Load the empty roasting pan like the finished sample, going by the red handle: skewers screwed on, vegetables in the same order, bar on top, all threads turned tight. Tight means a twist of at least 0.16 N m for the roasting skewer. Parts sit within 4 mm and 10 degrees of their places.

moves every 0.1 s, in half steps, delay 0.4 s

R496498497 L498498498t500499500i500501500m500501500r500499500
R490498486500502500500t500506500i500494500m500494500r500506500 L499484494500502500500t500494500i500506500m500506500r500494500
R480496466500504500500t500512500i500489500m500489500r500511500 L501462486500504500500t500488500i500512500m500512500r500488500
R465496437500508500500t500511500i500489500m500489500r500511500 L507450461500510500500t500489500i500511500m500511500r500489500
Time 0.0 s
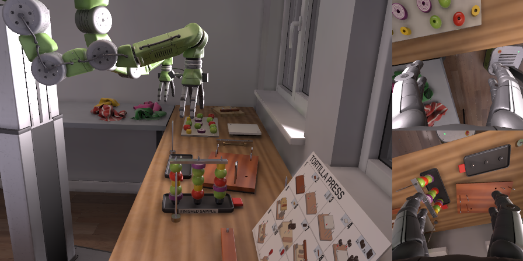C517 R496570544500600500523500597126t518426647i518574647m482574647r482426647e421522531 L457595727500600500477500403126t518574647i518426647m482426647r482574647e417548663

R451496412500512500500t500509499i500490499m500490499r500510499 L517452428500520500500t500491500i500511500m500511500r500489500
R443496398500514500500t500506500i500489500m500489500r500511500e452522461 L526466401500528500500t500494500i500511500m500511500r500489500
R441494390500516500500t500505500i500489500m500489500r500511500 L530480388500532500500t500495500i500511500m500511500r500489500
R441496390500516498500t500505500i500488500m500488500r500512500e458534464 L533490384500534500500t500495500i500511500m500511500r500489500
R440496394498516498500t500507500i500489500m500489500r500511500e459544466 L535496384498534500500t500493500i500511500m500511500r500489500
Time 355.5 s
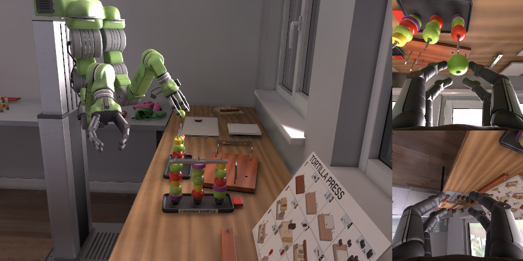C517 R436584484525572435593500536044t518470647i518530647m482530646r482470647e395588578 L486586605552585499503500600036t519526646i518474646m482482645r482518644e417581654

L498510502
L500522500
L500526500498500498500
L498524502
L496526502
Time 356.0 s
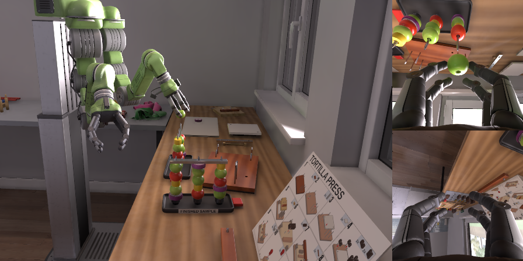C517 R436584484525572435593500536044t518470647i518530647m482530646r482470647e395588578 L486587605553585499503500600036t519526646i518474646m482482645r482518644e416581654

L498528502
L498540502500500500500
L498550502
L498550502
L498540502
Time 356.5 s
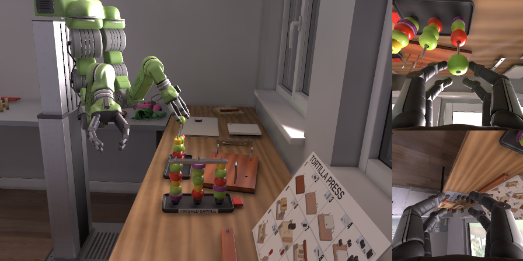C517 R436584484525572435593500536044t518470647i518530647m482530646r482470647e395588578 L486596605553585498503500600036t519526646i518474646m482482645r482518644e414585657

L498522502
L498506502
hold
hold
Lt500495499i500506499
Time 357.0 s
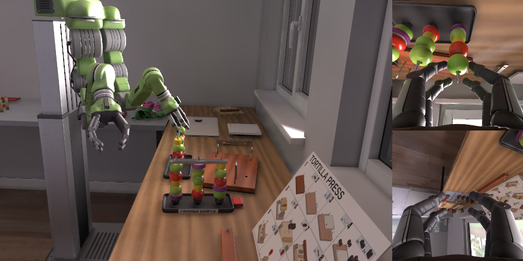C517 R436584484524572435593500536044t518470647i518530647m482530646r482470647e395588578 L486606605553585499503500600036t519526646i518474646m482482645r482518644e412589660

L498500502t500498500i500502500
Lt500501500i500499500m500499500r500501500
Lt500502500i500499500m500498500r500502500
Lt500502500i500498500m500497500r500503500
L494498502t500502500i500498500m500497500r500503500
L474496502t500505500i500495500m500492501r500508501
L450494505t500506500i500494500m500488501r500511501
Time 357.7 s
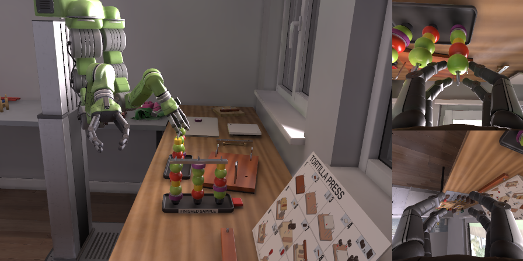C517 R436584484525572435593500536044t518470647i518530647m482530646r482470647e395588578 L486606605553585498503500600039t519528646i518472646m482482645r482519645e412589660

L430494515500498500500t500504500m500488501r500511501
L424492527500496500500m500492501r500507501
L445494555500490500500r500504501
L475496580500484502500
L502498604500480502500m500499500
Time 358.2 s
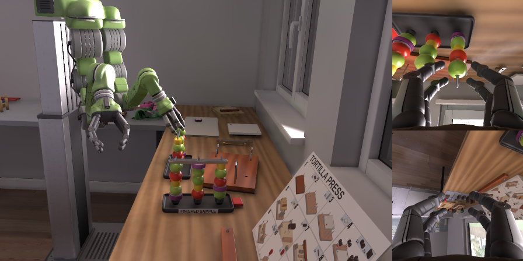C517 R436584484524572435593500536044t518470647i518530647m482530646r482470647e395588578 L475605607553585499502500600052t519534646i518466646m482469646r482531646e407591663

L516500618502478500500r500501500
L522502624502476500500
L522500624502476500500
L522500624502476500500
L522500624502476500500
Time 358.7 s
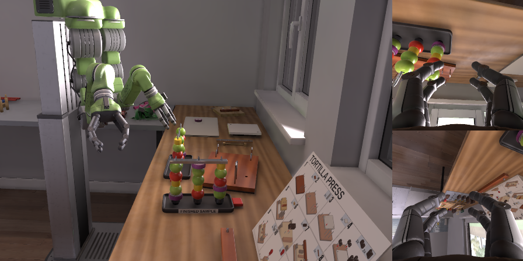C517 R436584484525572435593500536044t518470647i518530647m482530646r482470647e395588578 L471604628553585505489501599052t519534646i518466646m482466646r482534646e400593676

L520500624502476500500
L520500626502476500500
L522500626502476500500
L522500626502474500500
L520500626502474498500
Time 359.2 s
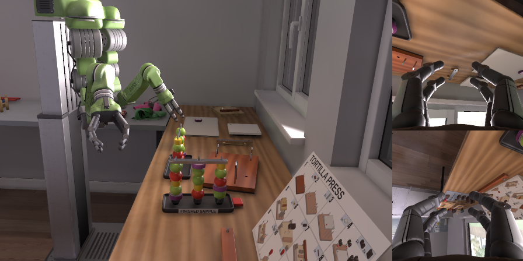C517 R436584484525572435593500536044t518470647i518530647m482530646r482470647e395588578 L477605661550585516468501595052t519534646i518466646m482466646r482534646e393595686

L520500624502476498500
L520500624502476500500
L522500624502476500500
L522500626500476500500
L520500626500476500500
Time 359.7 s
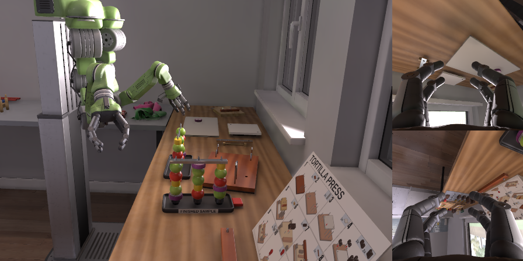C517 R436584484525572435593500536044t518470647i518530647m482530646r482470647e395588578 L483605694545585527448501586052t519534646i518466646m482466646r482534646e392595687

L520500626502476500500
L520500624502476500500
L520502624502476498500
L524506622502478498500
L532526613502484500500
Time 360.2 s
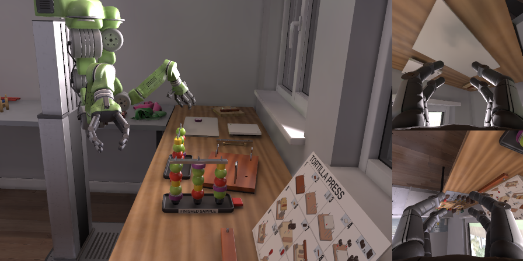C517 R436584485525572435593500536044t518470647i518530647m482530646r482470647e395588578 L490605730537585536430500571052t519534646i518466646m482466646r482534646e403595690

L540544603502488500500
L543560587
L541564571
L533554551
L523536536
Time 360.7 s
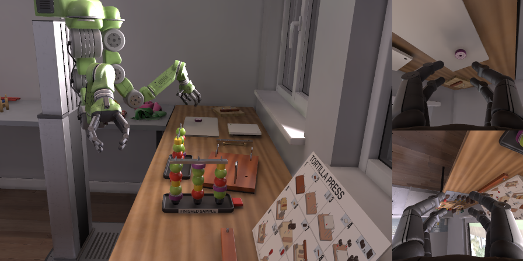C517 R436584485525572435593500536044t518470647i518530647m482530646r482470647e395588578 L498612760531585542420500560052t519534646i518466646m482466646r482534646e417593700

L510518520
L502504508
hold
hold
hold
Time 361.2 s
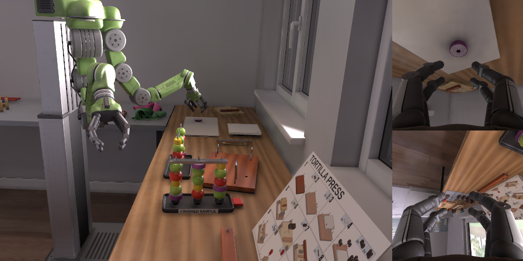C517 R436584485525572435593500536044t518470647i518530647m482530646r482470647e395588578 L505623770531585542420500560052t519534646i518466646m482466646r482534646e422591705

hold
L498500498
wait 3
L502512506t500503500i500497500m500497500r500503500
L504526510
L504540512r500502500
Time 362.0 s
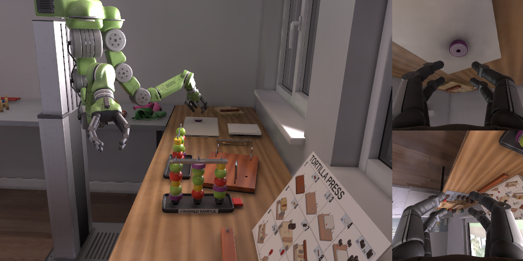C517 R436584485525572435593500536044t518470647i518530647m482530646r482470647e395588578 L505623770531585542420500560052t519534646i518466646m482466646r482534646e422591705

L504546510
L502542506
L500530500
L498516498
hold
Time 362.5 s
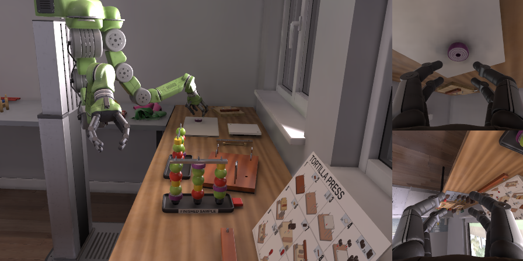C517 R436584485525572435593500536044t518470647i518530647m482530646r482470647e395588578 L507631772531585542420500559058t519537646i518463646m482463646r482537646e422591706

L498498500
hold
hold
hold
L498500500500498500500t500495500i500505500m500505500r500495500
L496502498t500489500i500511500m500511500r500489500
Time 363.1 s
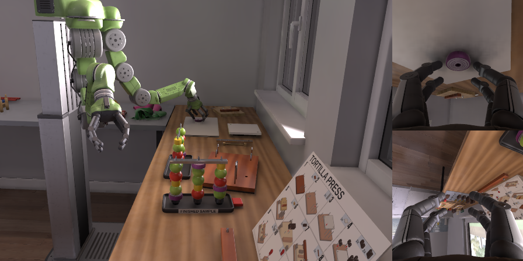C517 R436584485524572435593500536044t518470647i518530647m482530646r482470647e395588578 L507636772531585542420500560058t519537646i518463646m482463646r482537646e422592706

Lt500492500i500508500m500508500r500492500
Lt500496499i500506499m500506499r500494499
Lt500495498i500508498m500507498r500493498
Lt500495499
Lt500494499i500509498m500506499r500494499
L498494500t500494499
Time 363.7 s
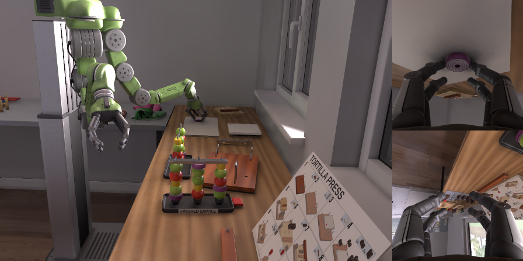C517 R436584485525572435593500536044t518470647i518530647m482530646r482470647e395588578 L506636772531585543419500559044t519529647i518470647m482472646r482528646e422592706

L498474500t500493499i500510499m500503500r500497500
L498450498
L498426490500502500500
L496414476500504500500
L493424448500508500500
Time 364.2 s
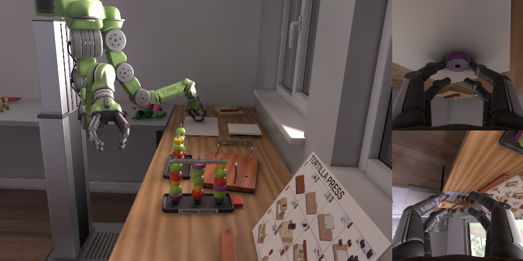C517 R436584485524572435593500536044t518470647i518530647m482530646r482470647e395588578 L506634772531585543419500559041t519528646i518471646m482479645r482520645e422592706

L491444418500514500500
L488462394500518500500
L486472384500520500500
L486476380500520502500
L486478378500522502500
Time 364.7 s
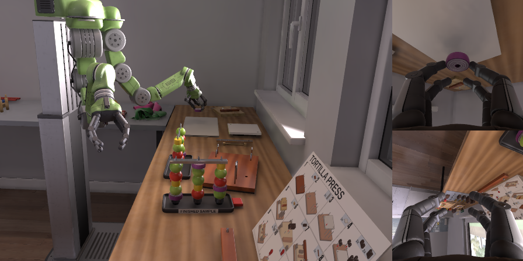C517 R436584485524572435593500536044t518470647i518530647m482530646r482470647e395588578 L505616761534585541423500564041t519528647i518471647m482480645r482519645e421591702

L486480380498522500500
L486480380498522500500
L486478380498522500500
L486478380498522500500
L486478380498520500500
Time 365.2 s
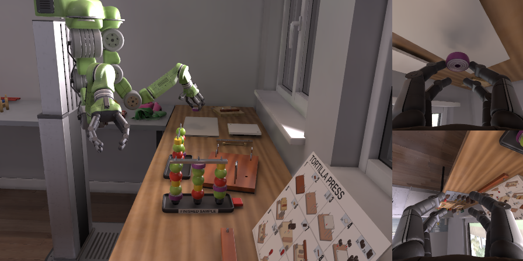C517 R436584485524572435593500536044t518470647i518530647m482530646r482470647e395588578 L502609729541584534437500577041t519528647i518471647m482480645r482519645e411594692

L486478380500520502500
L486478380500522502500
L486478380498522500500
L484478378498522500500
L484478380498522500500
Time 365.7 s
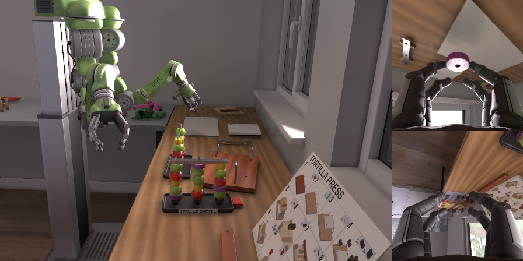C517 R436584485524572435593500536044t518470647i518530647m482530646r482470647e395588578 L499603697547585526452499588041t519528647i518471647m482480645r482519645e407594686

L486478380498522500500
L486478380498522500500
L486478380498522500500
L484478382498522500500
L484476382498522500500
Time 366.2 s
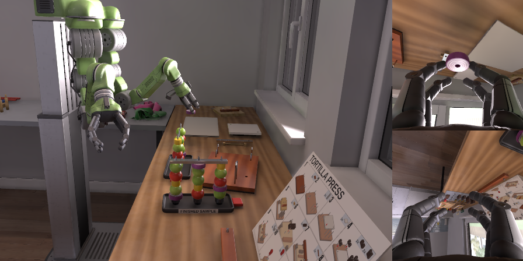C517 R436584484524572435593500536044t518470647i518530647m482530646r482470647e395588578 L495597664551585516471499596041t519528647i518471647m482480645r482519645e409592679

L484476382500522500500
L484478382500520500500
L486478382498520500500
L486482382498516500500
L484488384498512500500
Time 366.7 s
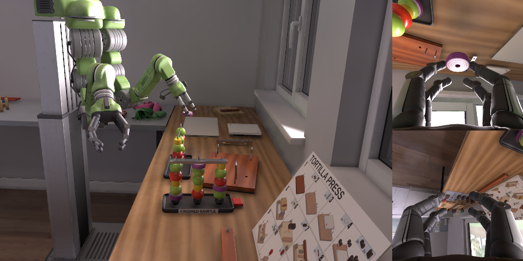C517 R436584484524572435593500536044t518470647i518530647m482530646r482470647e395588578 L492591631553585506490499599041t519528647i518471647m482480645r482519645e414587667

L484492388
L486496398
L489498422
L491498446
L496498474
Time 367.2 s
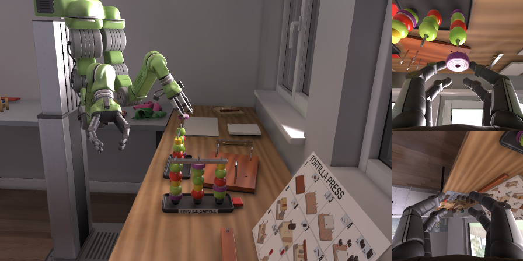C517 R436584484524572435593500536044t518470647i518530647m482530646r482470647e395588578 L488588599553585500502499600041t519528647i518471647m482480645r482519645e418579650

hold
hold
hold
hold
hold
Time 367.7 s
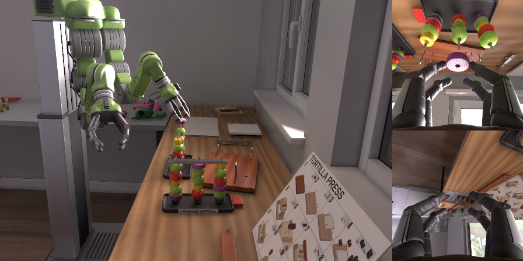C517 R436584484524572435593500536044t518470647i518530647m482530646r482470647e395588578 L487587586553585499502500600041t519528647i518471647m482480645r482519645e419576642

L496512502
L492524506500502500500
L492528506
L494528504
L496530502
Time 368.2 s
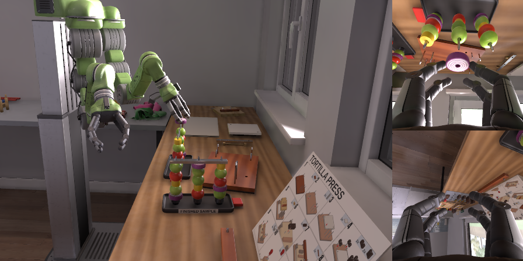C517 R436584484525572435593500536044t518470647i518530647m482530646r482470647e395588578 L487588586553585499502500600041t519528647i518471647m482480645r482519645e419576642

L498534502
L498540502
L498540504
L498524502498500500500
L498508502
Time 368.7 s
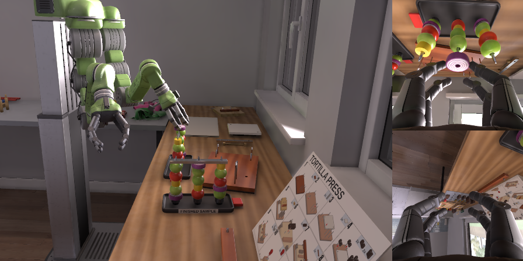C517 R436584484525572435593500536044t518470647i518530647m482530646r482470647e395588578 L486597586553585499503500600041t519528647i518471647m482480645r482519645e417580645

hold
hold
hold
hold
L498496502
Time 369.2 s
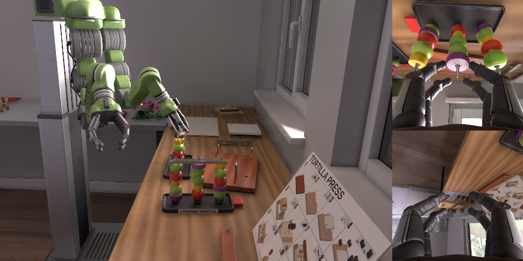C517 R436584484525572435593500536044t518470647i518530647m482530646r482470647e395588578 L486603586553585498503500600041t519528647i518471647m482480645r482519645e416583647

L498496504
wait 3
Lt500497500i500505499
L498500502t500499500i500501500
Lt500501500i500499500m500499500r500501500
Lt500502500i500498500m500498500r500502500
Lt500502500i500498500m500497500r500503500
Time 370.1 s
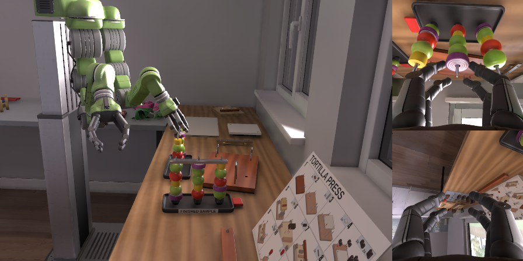C517 R436584484525572435593500536044t518470647i518530647m482530646r482470647e395588578 L486603587553585498503500600041t519528647i518471647m482480645r482519645e416583647

L498496502t500503500i500498500m500496500r500504500
L498476504t500507500i500493500m500488501r500512501
L500454508t500505500i500495500m500488502r500512502
L504440524i500497499m500490501r500510501
L509438548m500495501
